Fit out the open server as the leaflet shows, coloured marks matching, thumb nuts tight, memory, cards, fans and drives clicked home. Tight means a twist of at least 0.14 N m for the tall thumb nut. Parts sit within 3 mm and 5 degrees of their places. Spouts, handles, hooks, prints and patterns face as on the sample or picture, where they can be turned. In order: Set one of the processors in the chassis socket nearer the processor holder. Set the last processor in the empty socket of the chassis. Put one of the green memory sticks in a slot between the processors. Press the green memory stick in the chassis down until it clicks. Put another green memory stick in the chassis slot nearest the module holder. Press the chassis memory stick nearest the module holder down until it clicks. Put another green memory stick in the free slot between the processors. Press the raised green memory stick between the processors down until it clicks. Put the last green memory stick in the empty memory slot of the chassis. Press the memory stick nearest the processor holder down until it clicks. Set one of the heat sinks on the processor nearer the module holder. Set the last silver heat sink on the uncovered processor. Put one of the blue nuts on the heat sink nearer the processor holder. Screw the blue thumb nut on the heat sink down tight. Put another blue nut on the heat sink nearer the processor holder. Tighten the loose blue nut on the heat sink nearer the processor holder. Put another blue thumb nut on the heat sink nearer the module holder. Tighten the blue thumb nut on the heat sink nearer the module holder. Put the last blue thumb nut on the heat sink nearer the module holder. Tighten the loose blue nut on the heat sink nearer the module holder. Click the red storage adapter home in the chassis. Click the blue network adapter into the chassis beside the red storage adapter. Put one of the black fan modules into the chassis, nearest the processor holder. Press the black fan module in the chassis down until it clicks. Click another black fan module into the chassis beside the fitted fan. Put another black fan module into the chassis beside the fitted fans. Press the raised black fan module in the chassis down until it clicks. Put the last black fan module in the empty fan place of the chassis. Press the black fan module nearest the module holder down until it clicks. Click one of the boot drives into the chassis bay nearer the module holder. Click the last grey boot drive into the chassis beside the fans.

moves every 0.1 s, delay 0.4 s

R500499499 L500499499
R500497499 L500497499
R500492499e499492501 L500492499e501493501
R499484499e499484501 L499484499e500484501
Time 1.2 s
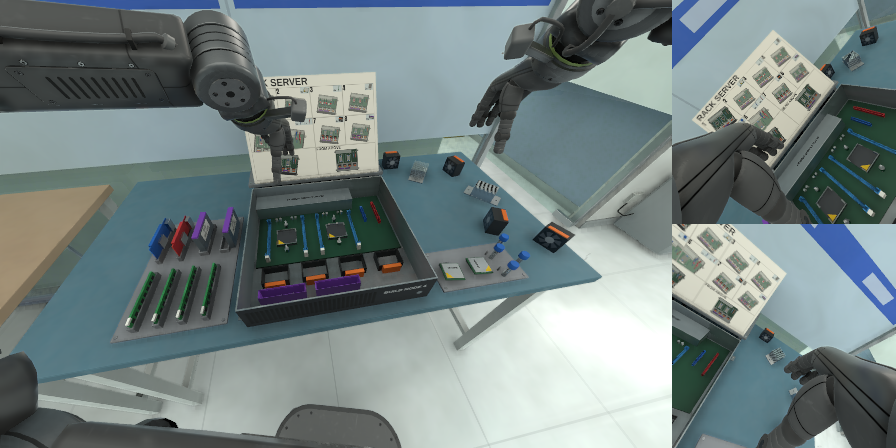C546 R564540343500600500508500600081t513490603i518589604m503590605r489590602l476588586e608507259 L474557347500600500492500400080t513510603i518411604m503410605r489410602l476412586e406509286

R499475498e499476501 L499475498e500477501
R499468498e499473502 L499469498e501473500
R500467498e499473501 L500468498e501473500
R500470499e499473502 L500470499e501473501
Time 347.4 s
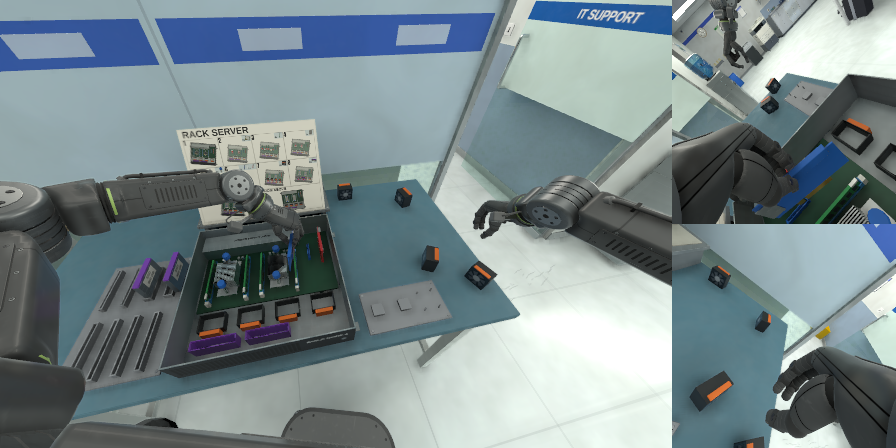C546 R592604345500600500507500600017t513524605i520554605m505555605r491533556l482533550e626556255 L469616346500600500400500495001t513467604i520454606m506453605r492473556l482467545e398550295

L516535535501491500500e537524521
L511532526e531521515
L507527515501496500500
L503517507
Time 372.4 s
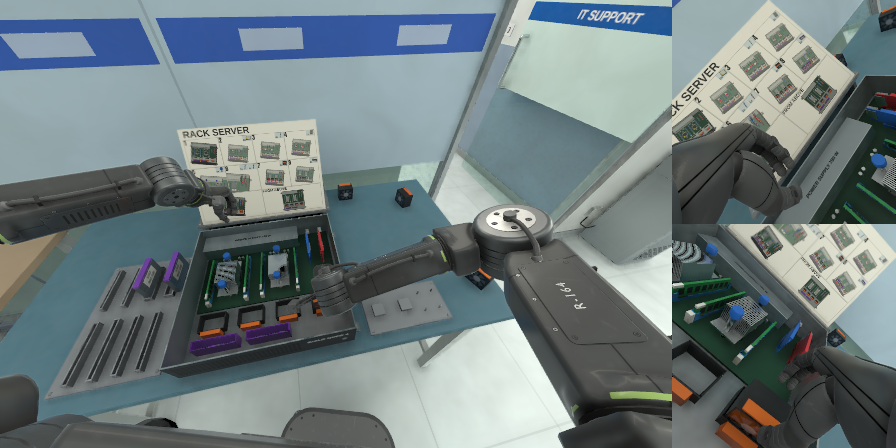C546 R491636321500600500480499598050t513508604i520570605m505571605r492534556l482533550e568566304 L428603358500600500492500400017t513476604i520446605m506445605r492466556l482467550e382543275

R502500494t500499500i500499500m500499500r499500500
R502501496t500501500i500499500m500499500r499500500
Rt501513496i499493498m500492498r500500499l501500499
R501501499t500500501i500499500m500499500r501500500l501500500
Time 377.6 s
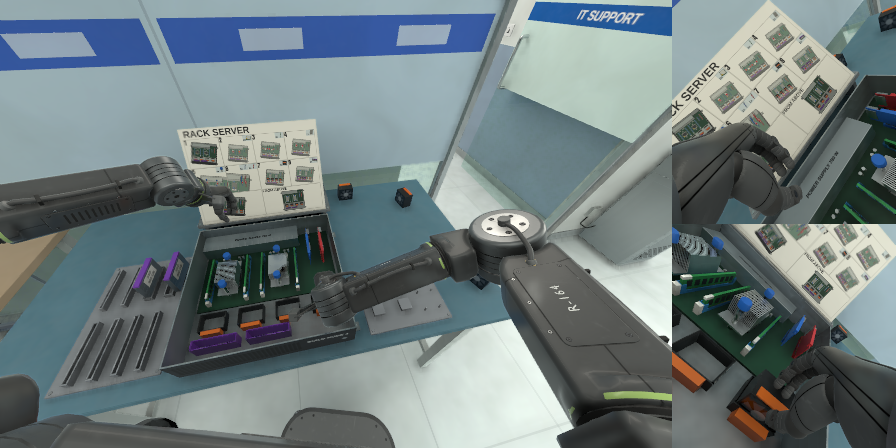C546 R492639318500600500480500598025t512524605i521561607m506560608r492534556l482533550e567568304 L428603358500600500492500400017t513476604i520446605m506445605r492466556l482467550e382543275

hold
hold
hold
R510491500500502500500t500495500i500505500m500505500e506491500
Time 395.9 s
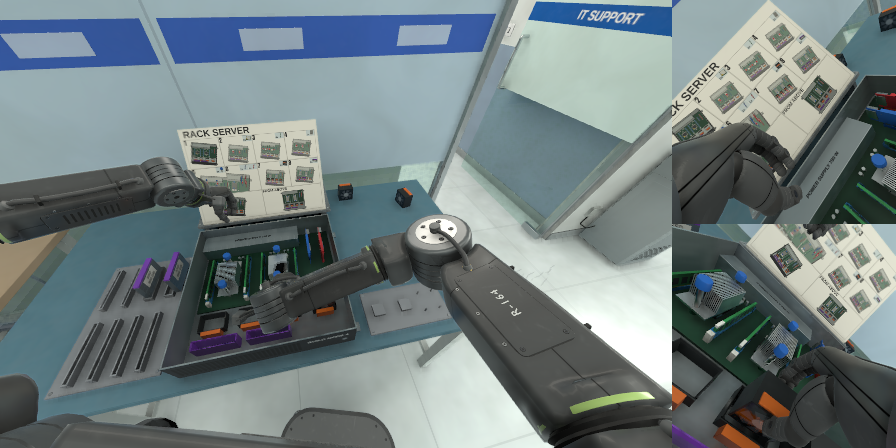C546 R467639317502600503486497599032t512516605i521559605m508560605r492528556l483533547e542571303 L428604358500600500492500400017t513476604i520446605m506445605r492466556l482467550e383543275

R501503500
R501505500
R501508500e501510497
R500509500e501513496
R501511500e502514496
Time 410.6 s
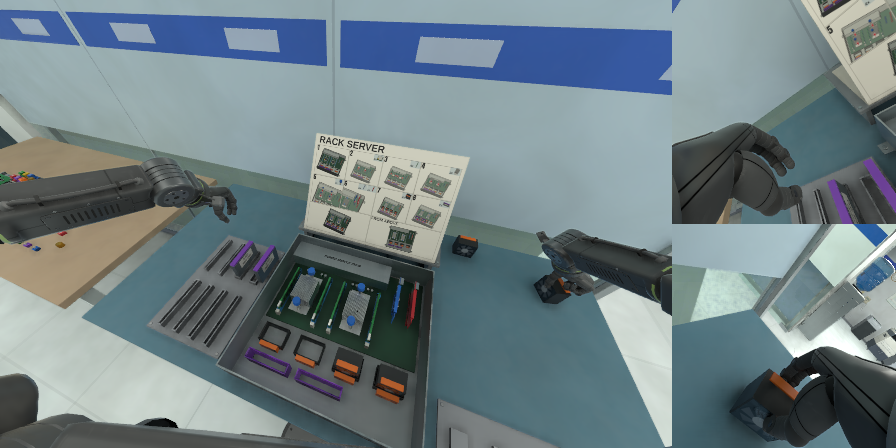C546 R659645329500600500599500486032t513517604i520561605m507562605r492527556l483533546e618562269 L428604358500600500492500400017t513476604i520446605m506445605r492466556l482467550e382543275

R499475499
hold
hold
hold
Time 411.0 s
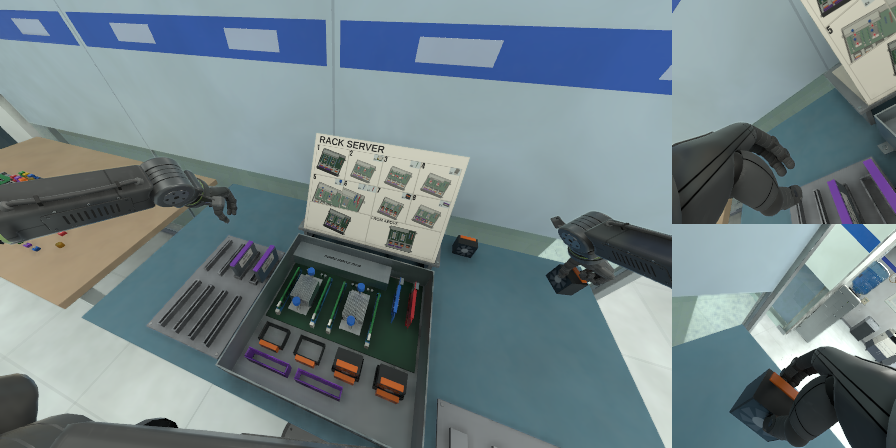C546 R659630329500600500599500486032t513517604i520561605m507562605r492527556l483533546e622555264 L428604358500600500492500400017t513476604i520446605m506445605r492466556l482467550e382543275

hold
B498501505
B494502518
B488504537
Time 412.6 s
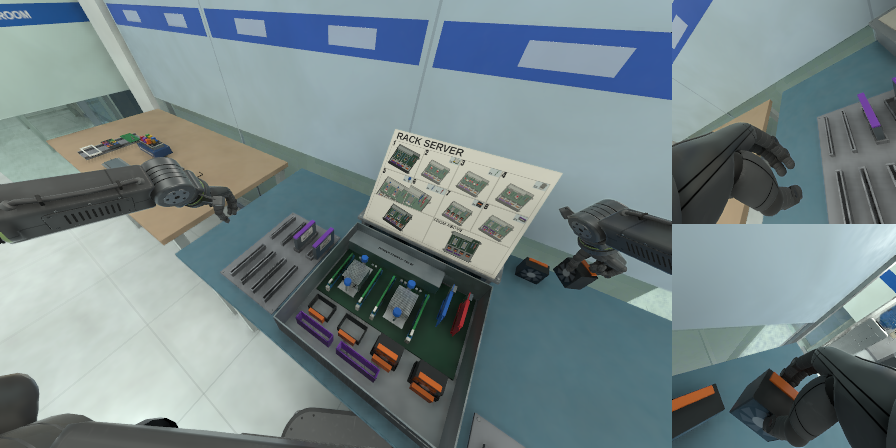C546 R659624330500600500599500485032t513518604i520561605m507562605r492527556l483533546e623553263 L428604359500600500492500400017t513476604i520446605m506445605r492466556l482467550e382543275

R489473497500497500500
R472465495500492500500e507484481
R454465492500486500500e507475477
R438474488500479500500e507475475
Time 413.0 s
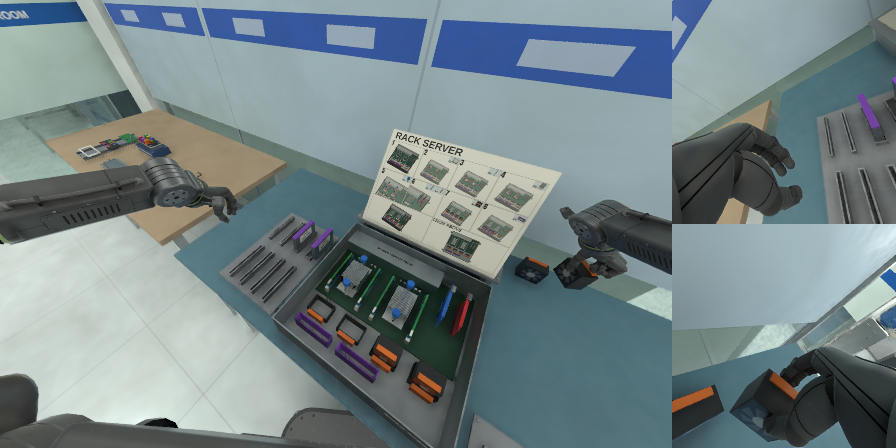C546 R659624329500600500599500486032t513518604i520561605m507562605r492527556l483533546e623553262 L428604358500600500492500400017t513476604i520446605m506445605r492466556l482467550e382543275

R429484485500474500500e505478478
R425493484499469500500
R424498484499465501500
R425500485499462501500
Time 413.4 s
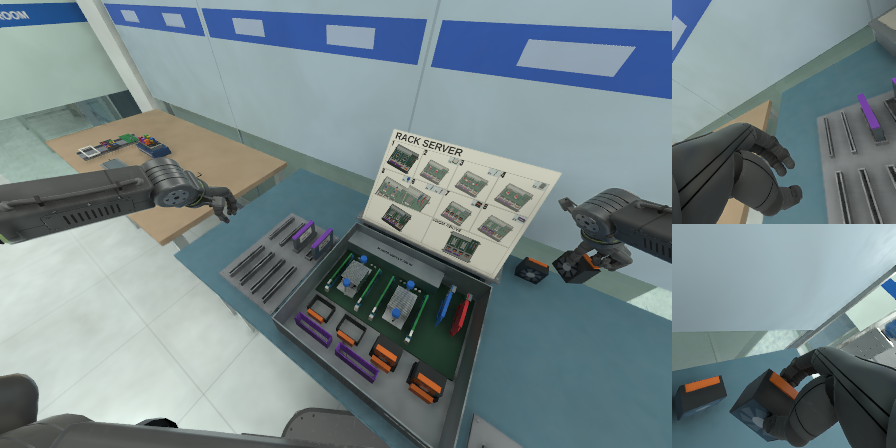C546 R648613328500600500600500496032t513518604i520561605m507562605r492527556l483533546e625548256 L428604358500600500492500400017t513476604i520446605m506445605r492466556l482467550e381543275

R427500485500459501500e505514483
R430499486500458501500e504513485
R434499486500457501500e503514488
R438499488500457501500e502510491
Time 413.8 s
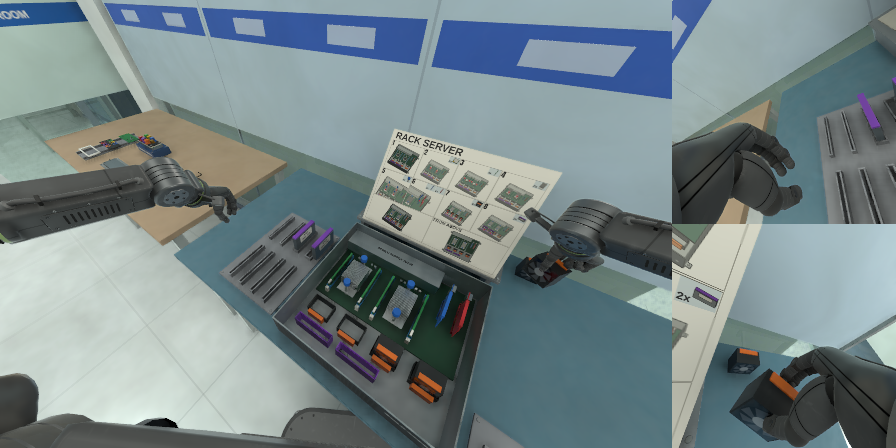C546 R624611323501600500595499533032t513518604i520561605m507562605r492527556l483533546e628543248 L428604358500600500492500400017t513476604i520446605m506445605r492466556l482467550e382543275

R442500488499457501500e502509493
R445500489499457501500
R447500489500457501500
R449499490500456501500
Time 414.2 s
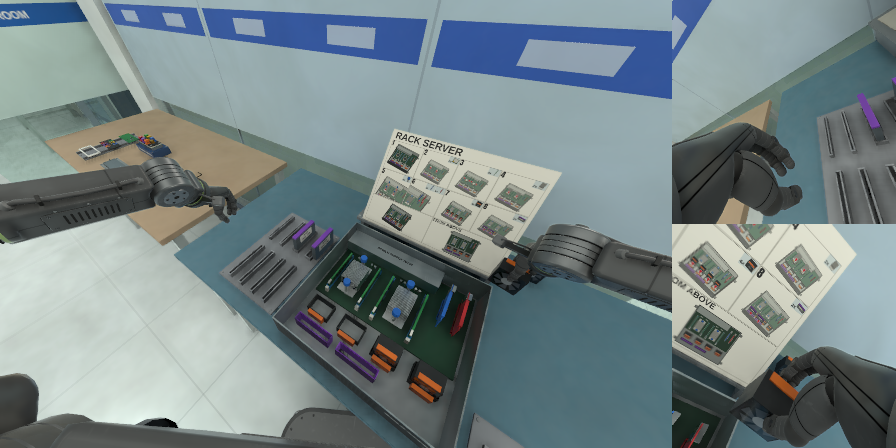C546 R600610319501600500568499573032t513517604i520561605m507562605r492527556l483533546e629548243 L428604358500600500492500400017t513476604i520446605m506445605r492466556l482467550e382543275

R450500490500456501500
R453500490500457501500
R454500491500457501500
R456499491500457501500
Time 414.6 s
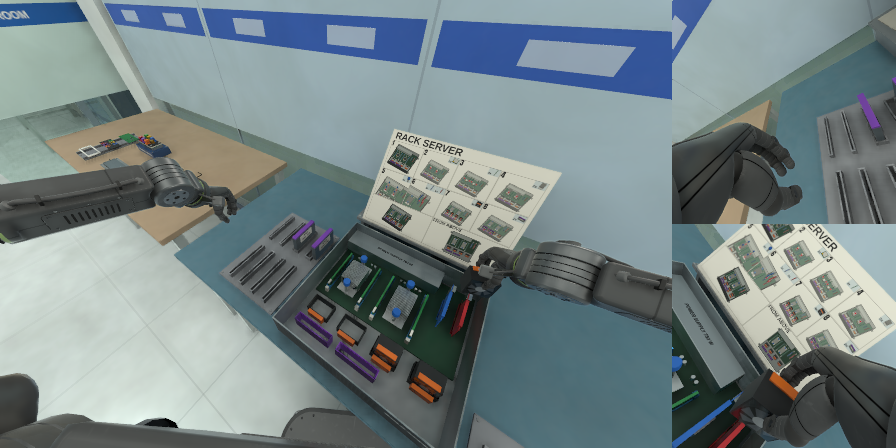C546 R582611315501600500524500597032t513517604i520561605m507562605r492527556l483533546e629550241 L428604358500600500492500400017t513476604i520446605m506445605r492466556l482467550e382543275

R457499491500457501500
R458500491500457501500
R459500492500457501500
R460500492500457501500
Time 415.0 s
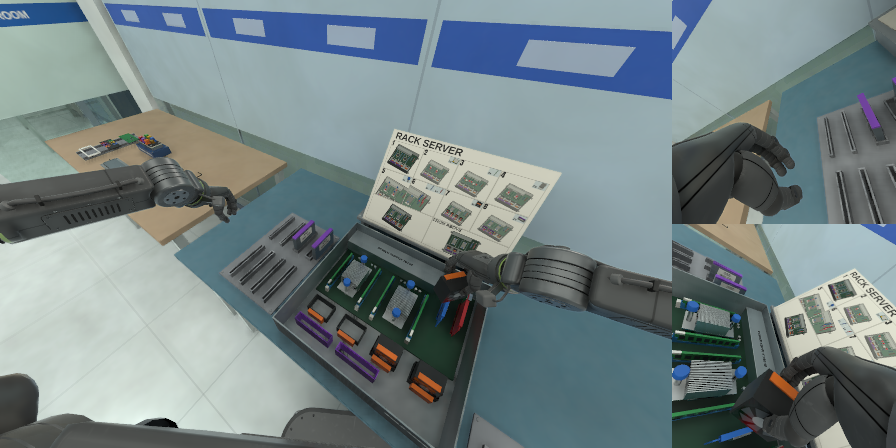C546 R566611312501600500474500596032t513517604i520561605m507562605r492527556l483533546e629550243 L428604358500600500492500400017t513476604i520446605m506445605r492466556l482467550e382543275

R461499493500457501500
R462499493500457501500
R462499493500457501500
R463500493500457501500
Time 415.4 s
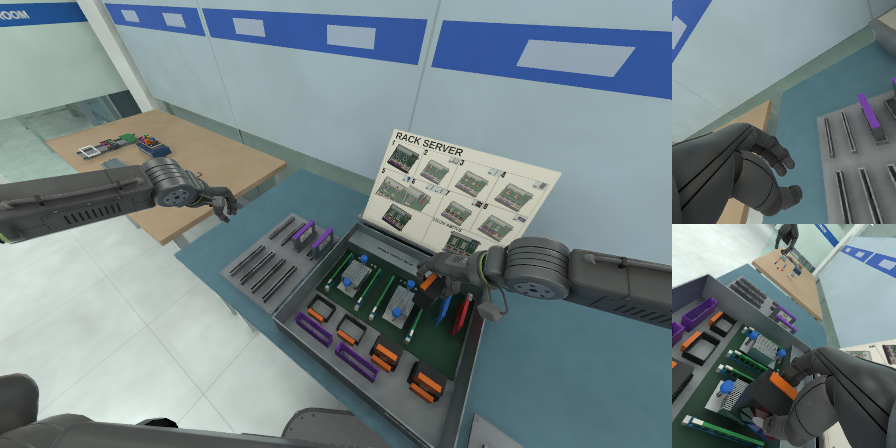C546 R551611310501600500430501571032t513517604i520561605m507562605r492527556l483533546e627548251 L428604358500600500492500400017t513476604i520446605m506445605r492466556l482467550e382543275

R464500492500457501500
R465502493500457501500
R466504493500457500500e466508545
R467507493500457500500e463511544
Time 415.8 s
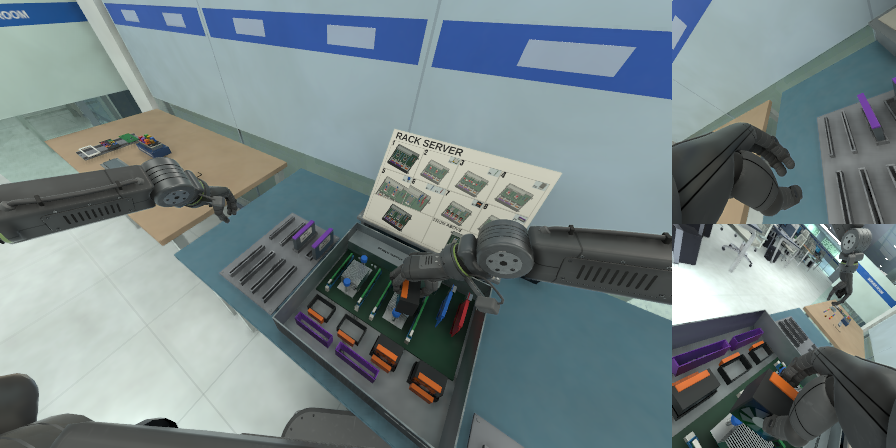C546 R539611307501600500404501528032t512517604i520561605m507562605r492527556l483533546e622544263 L428604358500600500492500400017t513476604i520446605m506445605r492466556l482467550e382543275

R467511493500458500500e458513543
R468519493500458501500e456520540
R469527493500459501500e452524537
R473539494500463501500e454528531
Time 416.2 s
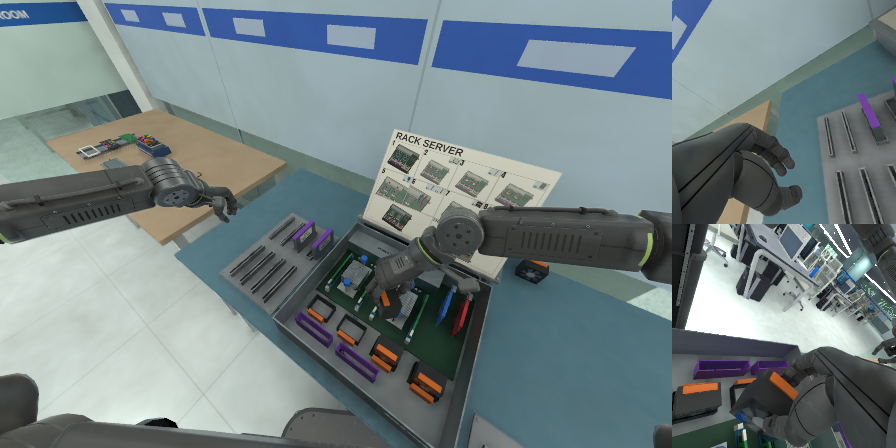C546 R527612305501600500403501478032t512518604i520561605m507562605r492527556l483533546e613546278 L428604358500600500492500400017t513476604i520446605m506445605r492466556l482467550e382543275

R479548494500470501500e455531525
R487548496501481500500
R494539497501490500500
R499524498
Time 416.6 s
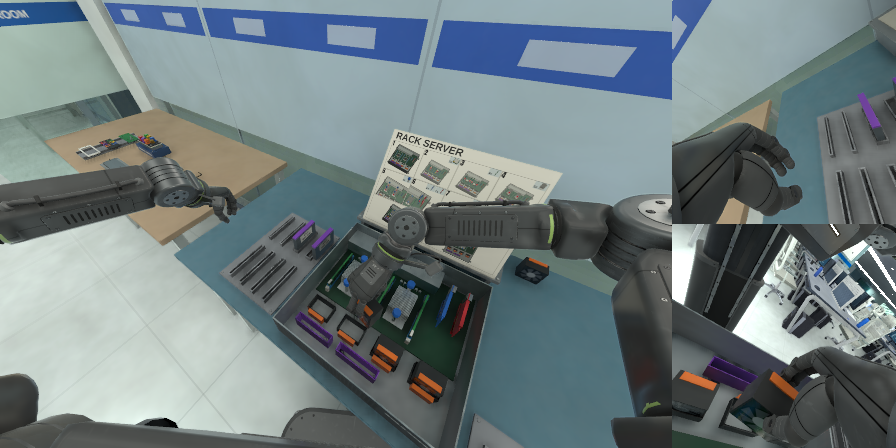C546 R516619303500600500425500434032t512518604i520561605m507562605r492527556l483533546e598552292 L428604358500600500492500400017t513476604i520446605m506445605r492466556l482467550e382543275

hold
hold
hold
hold
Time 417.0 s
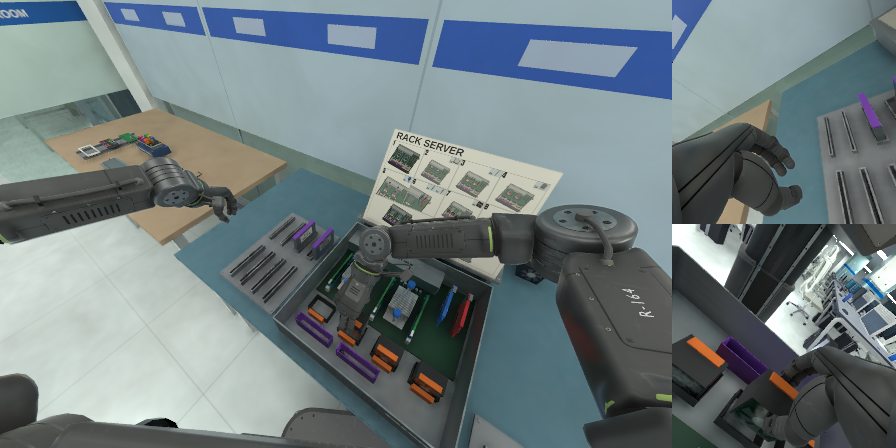C546 R511635302500600500442500418032t512518604i520561605m507562605r492527556l483533546e586561299 L428604358500600500492500400017t513476604i520446605m506445605r492466556l482467550e382543275

hold
hold
R502499499
hold
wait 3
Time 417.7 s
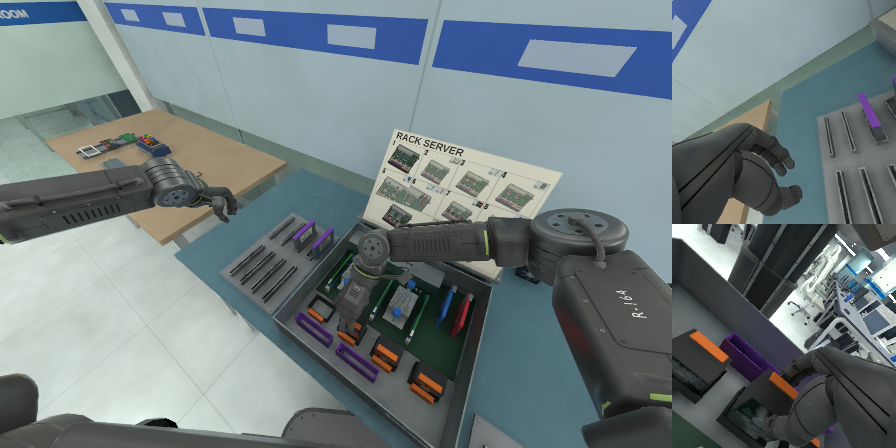C546 R511636302500600500442500418032t512518604i520561605m507562605r492527556l483533546e585563299 L428604358500600500492500400017t513476604i520446605m506445605r492466556l482467550e382543275

R500501499
R498503500500500499500
R498505500
R499505500500501499500
R500505499
R501505499
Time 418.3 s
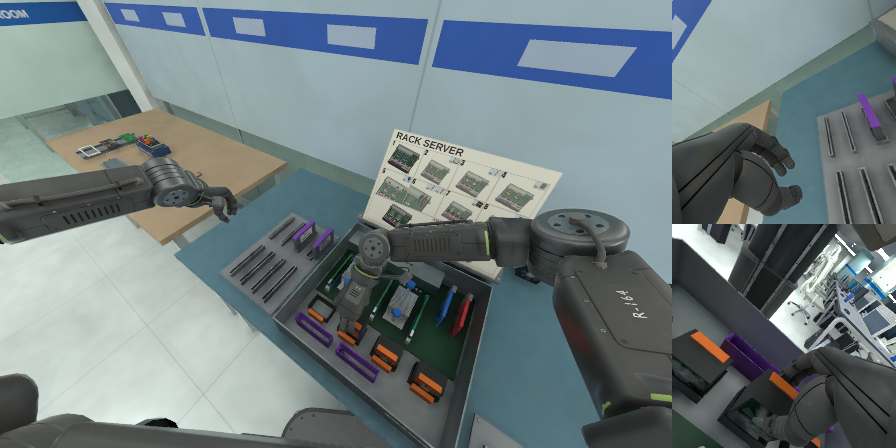C546 R511637302500600500442500418032t512518604i520561605m507562605r492527556l483533546e585563299 L428604358500600500492500400017t513476604i520446605m506445605r492466556l482467550e382543275

R501504499501500500500
hold
hold
hold
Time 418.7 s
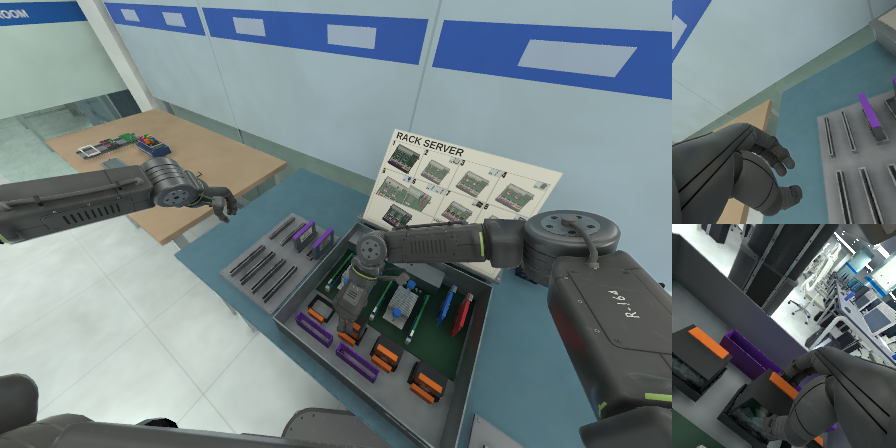C546 R511638302502600500442501419032t512518604i520561605m507562605r492527556l483533546e584564299 L428604358500600500492500400017t513476604i520446605m506445605r492466556l482467550e382543275

R501501498
R501504498
R501507499
R501509499
R501510499
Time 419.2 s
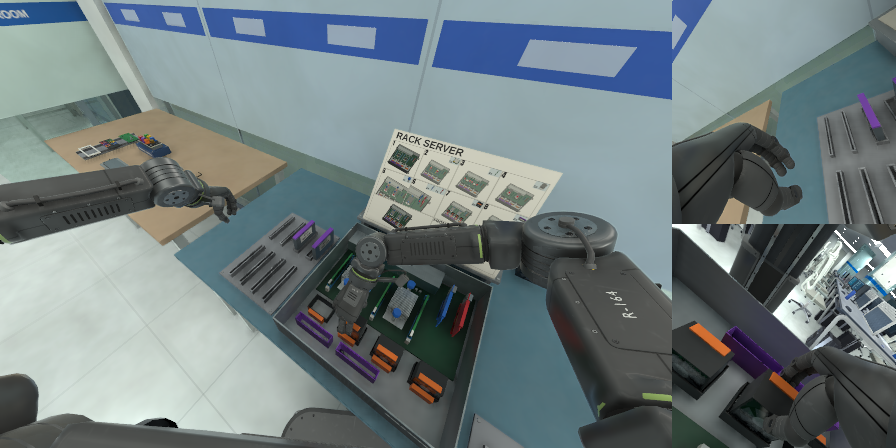C546 R511640303502600501442501419032t512518604i520561605m507562605r492527556l483533546e584565299 L428604358500600500492500400017t513476604i520446605m506445605r492466556l482467550e382543275

R501512499
R501512499
R501512499
R502513499
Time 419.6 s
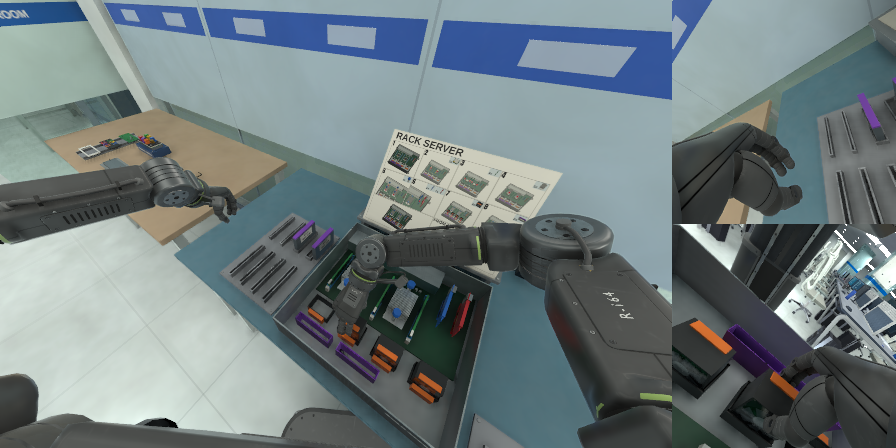C546 R511641303501600501442501419032t512518604i520561605m507562605r492527556l483533546e584566299 L428604358500600500492500400017t513476604i520446605m506445605r492466556l482467550e382543275

R503515499e495506501
R503516499
R503516499
hold
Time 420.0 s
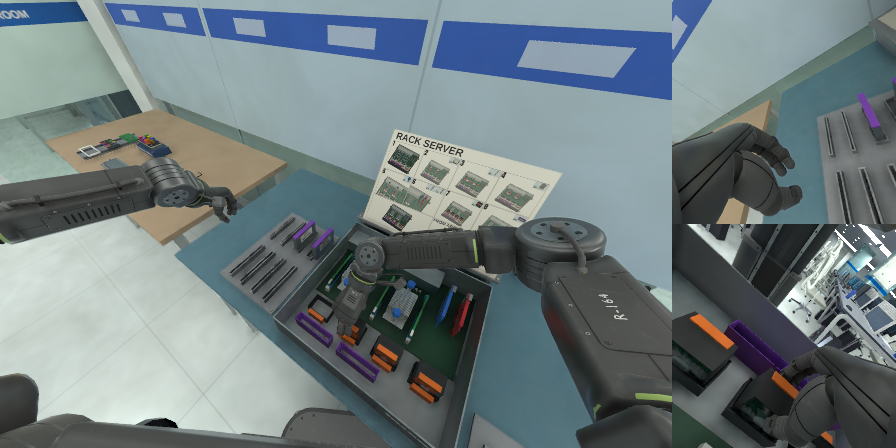C546 R510644303501600501442502419032t512518604i520561605m507562605r492527556l483533546e583568299 L428604358500600500492500400017t513476604i520446605m506445605r492466556l482467550e382543275

hold
hold
R502506499t504532488i498484496m499485495
R501499499t501512498i499494499m500495499
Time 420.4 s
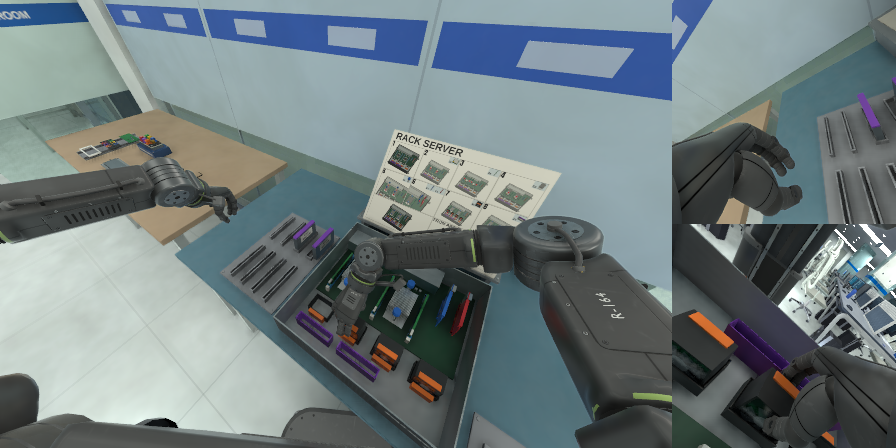C546 R510644303501600501442502419032t512517604i520560605m507561604r492527556l483533546e582568300 L428604359500600500492500400017t513476604i520446605m506445605r492466556l482467550e383543276

R501498499t500499500i500501500m500500501
Ri500501500m500501500
R501499498t500499500i500501500m500501500
Rt500498500i500502500m500502500
Rt500494499i500506500m500505500r500501500l500500501
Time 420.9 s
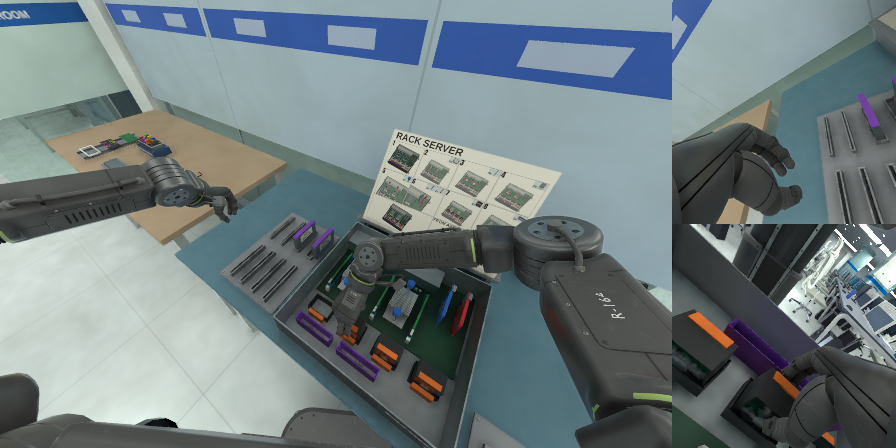C546 R510644303502600501442502419033t512516604i520561605m507561604r492527556l483533546e582567300 L428604359500600500492500400017t513476604i520446605m506445605r492466556l482467550e383543276

Rt501494500i500506500m499507501r500503500l500500502
R501499499t501497501i500503501m499504501r500504500l499500503
R502495500500500501500t500501501m499500501r500504500
R503489500500499501500i500499500r499503499
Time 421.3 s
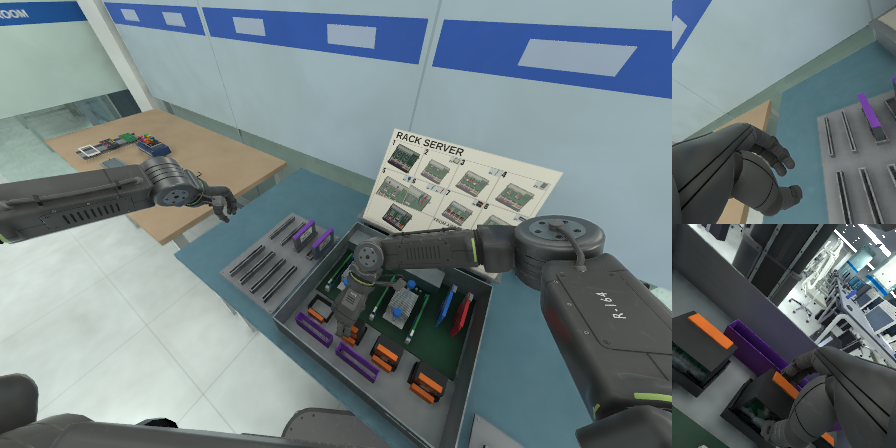C546 R510644302502600501442501419038t512513604i520563605m507563604r492527556l483533546e582567299 L428603358500600500492500400017t513476604i520446605m506445605r492466556l482467550e382543275

R504482500t500502500l500500501
R504479499500499501500r500501500
R503483499499499501500r500501500
hold
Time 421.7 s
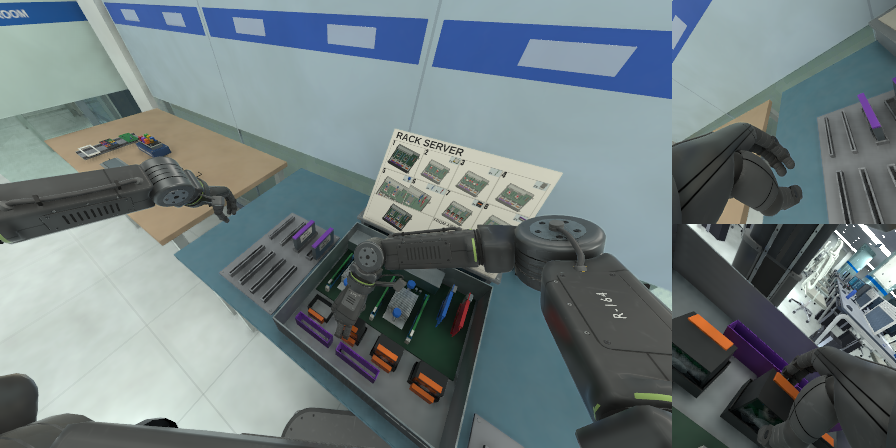C546 R510643302501600501442501419047t513509604i520568606m506569605r492531556l482533549e583567299 L428604358500600500492500400017t513476604i520446605m506445605r492466556l482467550e382543275

hold
R501500499500500500500
R501500499
Rt500503500i500497500m500497500
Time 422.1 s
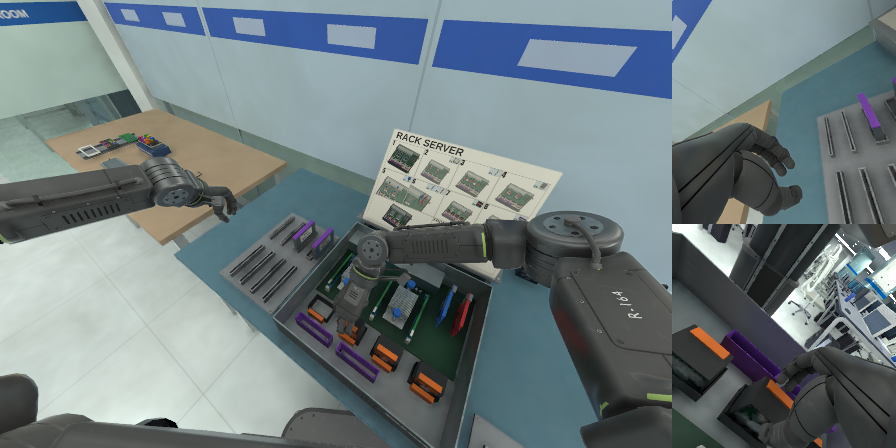C546 R511637302500600500443500418045t512510604i520567605m506567605r492533556l482533550e585564299 L428604358500600500492500400017t513476604i520446605m506445605r492466556l482467550e382543275

R503499502t500509500i500492500m500491500
R505499505t500512500i500488500m500488500
R507499507t500503500i500497500m500499500
R507500507t501513497i499494499m499494498r500500499l500500499
Rt500501500i500498500m500497500r500501500l500500501
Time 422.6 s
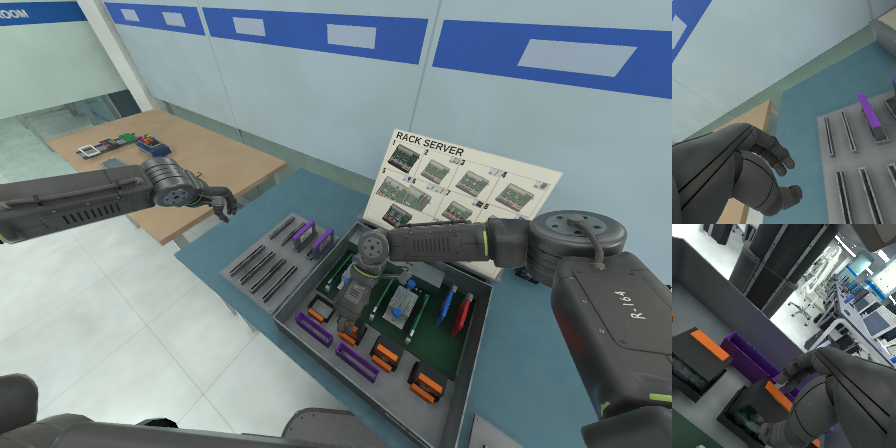C546 R511636302500600500443500418043t513511604i520567605m506567605r492534555l482533550e585564299 L428604358500600500492500400017t513476604i520446605m506445605r492466556l482467550e382543275

R503501501t500502500i500496500m500496500r500500501
R501501500t501508498i500495499m500496499r500500499l501500500e499496501
Rt503527489i498486495m499487494r500500497l500500498e498498501
Rt500499500i500500501m500499500r500500499l500500499
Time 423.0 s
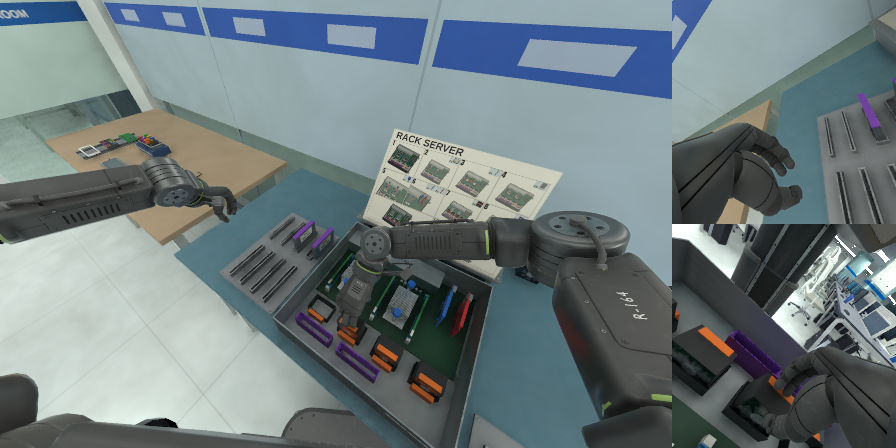C546 R513636305500600500443500418025t513521604i520558605m505559605r492534555l482533550e586564298 L428604358500600500492500400017t513476604i520446605m506445605r492466556l482467550e382543275

Rt499490503i501505502m500504502r500500501l500500501
hold
Rt499494502
R498501499i500501500
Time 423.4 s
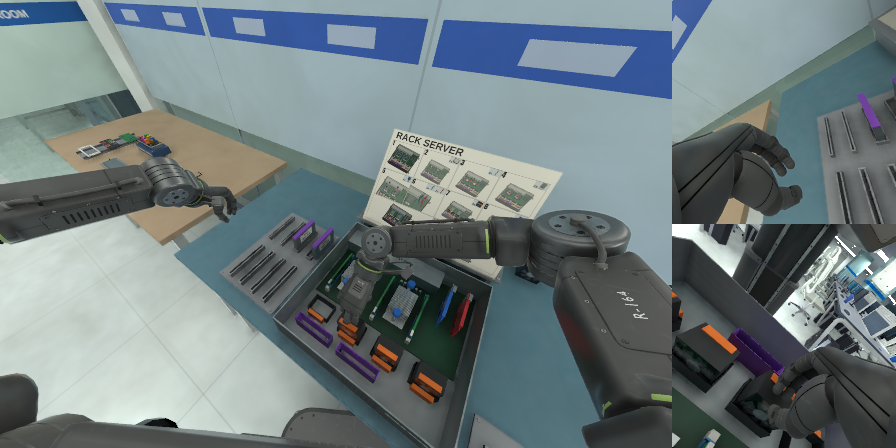C546 R513637305500600500443500418004t514534601i519549603m505550603r492534554l482533549e586563298 L428604358500600500492500400017t513476604i520446605m506445605r492466556l482467550e382543275

R497503499
R497504499
R500504499
R503506499
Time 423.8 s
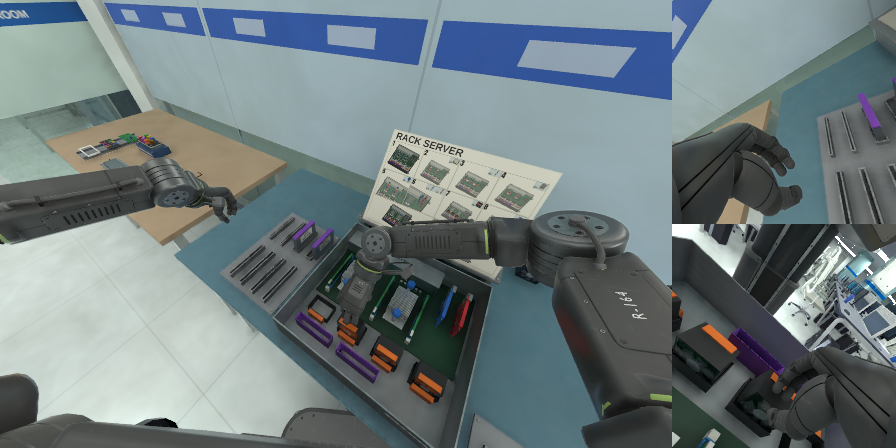C546 R513637305500600500443500418017t513525604i520554605m505554605r492534555l482533550e586564298 L428604358500600500492500400017t513476604i520446605m506445605r492466556l482467550e382543275

R505507499
R505509499
R505512499i500502501
R505514499
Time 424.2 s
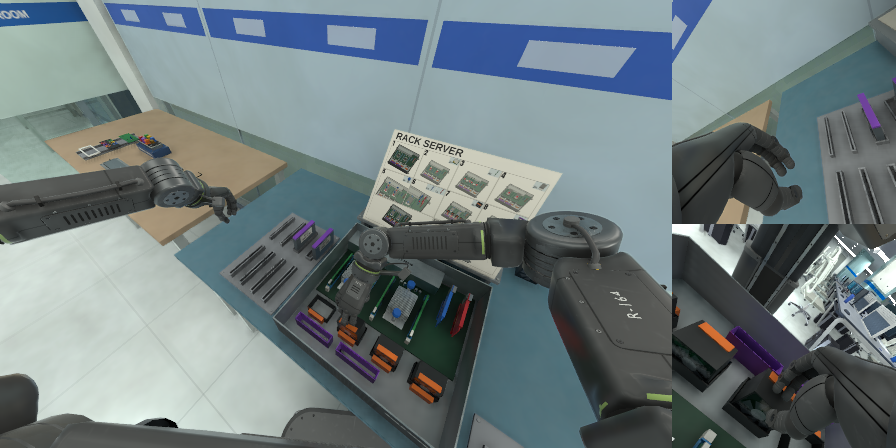C546 R512638305500600500443500418017t512524604i520554605m505554605r492534555l482533550e585565299 L428604358500600500492500400017t513476604i520446605m506445605r492466556l482467550e382543275

R505515500i501503502
R504515501i501504502m500501501
R502513501i501505502
Ri500505502m500502501
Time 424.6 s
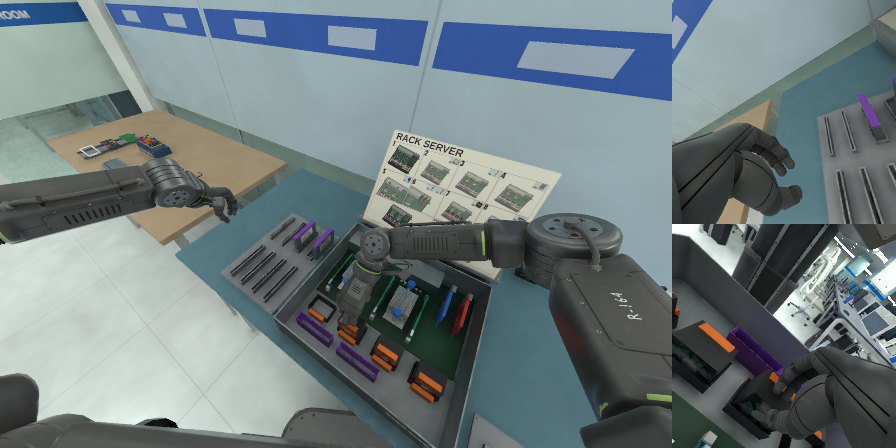C546 R513638306500600499443499418017t512524604i519553604m505554605r492534555l482533550e585565299 L428604358500600500492500400017t513476604i520446605m506445605r492466556l482467550e383543276

Ri500505502
Ri500506502
Ri501507503m501503502
hold
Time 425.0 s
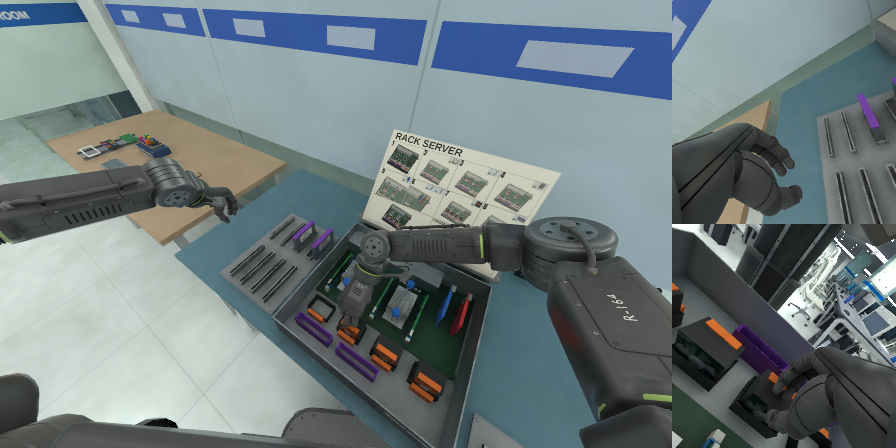C546 R513641305500600499443499418017t512524604i520553604m505554604r492534555l482533550e585567299 L428604358500600500492500400017t513476604i520446605m506445605r492466556l482467550e382543276

R501508500i501508503m501503502
R501503500i500508502m500504501
R501497499i500509502m500504501
R501490499e502491501
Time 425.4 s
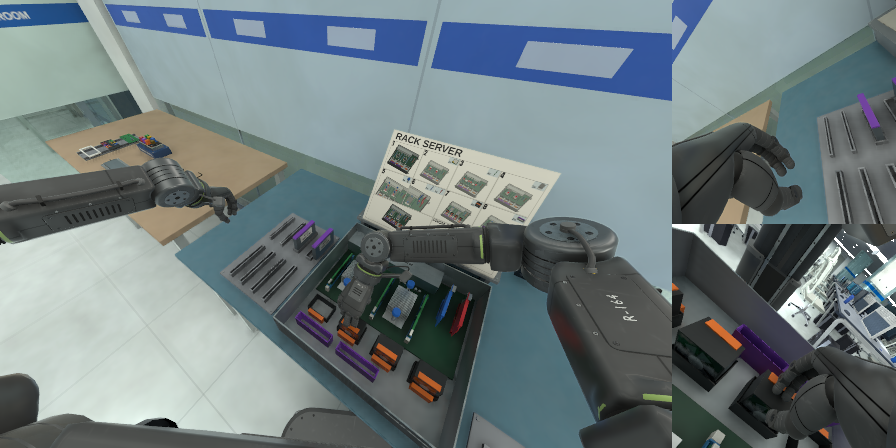C546 R513641306500600499443499418016t512524604i520552605m505553605r492534555l482533550e585567299 L428604359500600500492500400017t513476604i520446605m506445605r492466556l482467550e382543276

R500484498i500508501
R500485498i500503500m500498500
R501491498501500500500i500496498m500498499
Ri500494498m500498499
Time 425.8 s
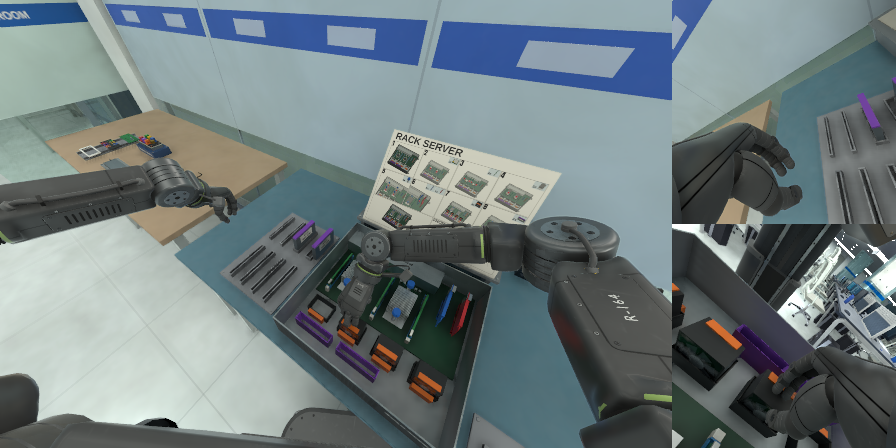C546 R513640306500600499443499418018t512524604i520554606m506556606r492534555l482533550e585566299 L428604358500600500492500400017t513476604i520446605m506445605r492466556l482467550e382543276

hold
hold
Ri500499500
hold
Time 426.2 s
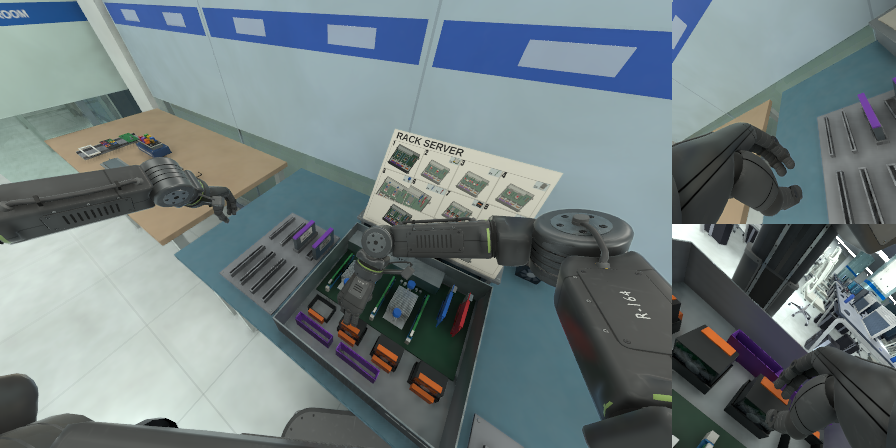C546 R513636305500600500443500418021t512524604i520559607m506556606r492534555l482533550e586563298 L428604358500600500492500400017t513476604i520446605m506445605r492466556l482467550e382543275

hold
R501501498
hold
hold
hold
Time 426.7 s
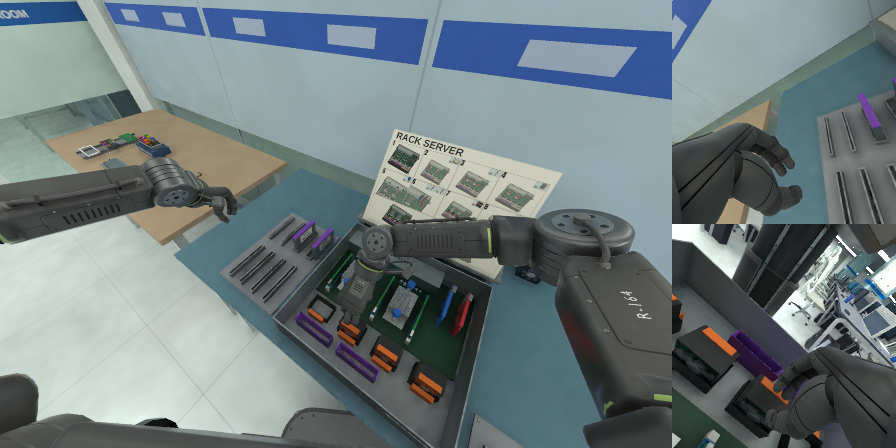C546 R513636305500600500443500418018t512524604i520555605m506555605r492534555l482533550e586563298 L428604358500600500492500400017t513476604i520446605m506445605r492466556l482467550e382543275

R500486499t500497500i500503500m500503500
R500471499t500491500i500509500m500509500
R501451499t500486500i500514500m500514500e508473499
R502439499t500486500i500513500m500513500e508465499
R504430500500501500500e510463496
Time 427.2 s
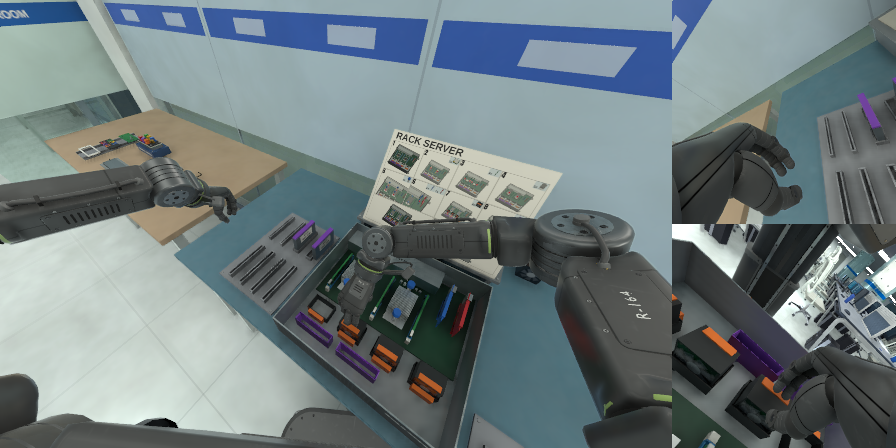C546 R513636305500600500443500418018t512524604i520555605m506555605r492534555l482533550e586563298 L428604358500600500492500400017t513476604i520446605m506445605r492466556l482467550e382543275

R508427501500502500500i500504500e513462492
R517428504500504500500e518464487
R528432506499506500500e522459481
R541440510499510500500e529465474
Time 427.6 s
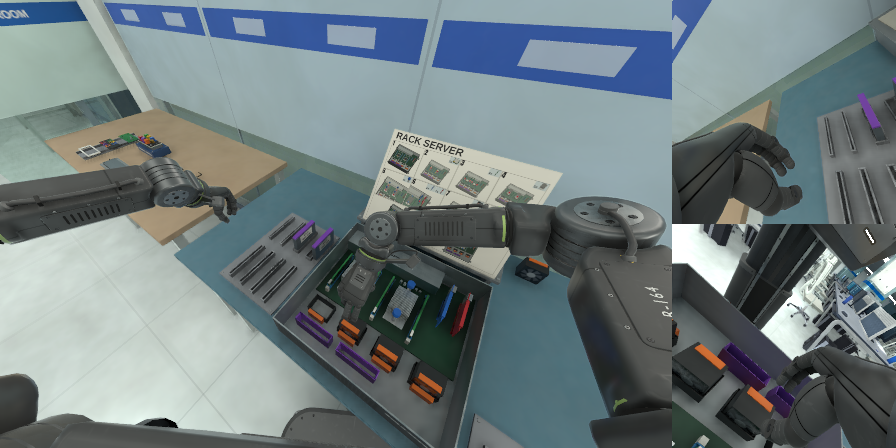C546 R513622305500600501443501418044t512512604i520568605m506568605r492534555l482533550e589555298 L428604358500600500492500400017t513476604i520446605m506445605r492466556l482467550e382543275

R553451513499514500500e535468466
R563466516499518500500e539480461
R569479518500522500500e539489458
R572489519500526500500e538502458
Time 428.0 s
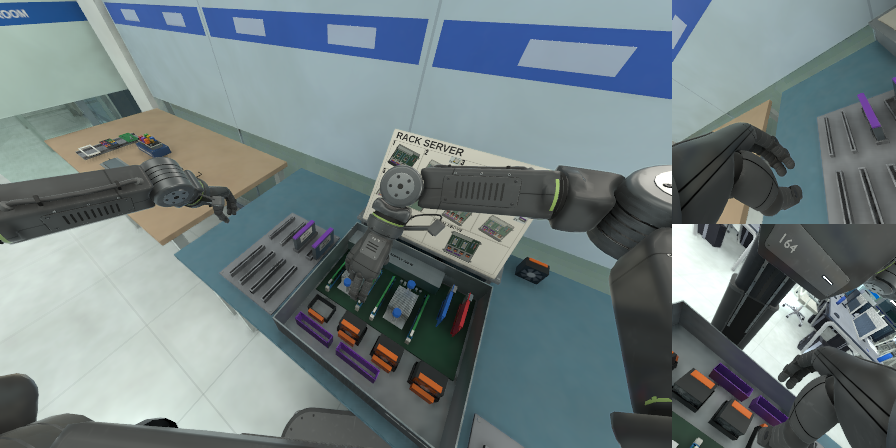C546 R518598306500600501440501420052t512507604i520571605m506571605r492534555l482533550e595542294 L428604358500600500492500400017t513476604i520446605m506445605r492466556l482467550e382543275

R574496520500530500500e536508457
R574499520500533499500e532510457
R575500520500536499500e527511459
R574500519500538499500e523512461
